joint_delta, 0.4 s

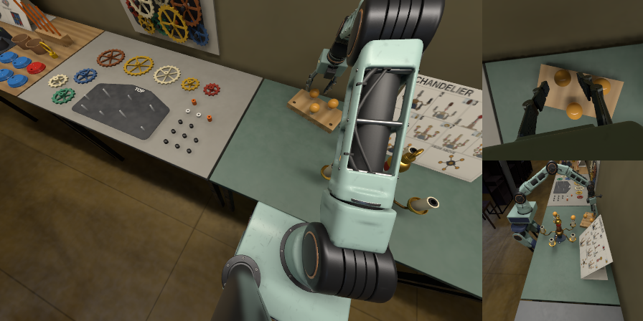R joints -17 54 -13 69 15 44 -9, 714 114 101, 25 5 -97, 16 -99 0, 70. Torso joints 368. Base. Camera -24 161 683, 40 18 -90, 42 -91 0

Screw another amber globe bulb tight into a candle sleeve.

R506536508485504473498500 B500500500
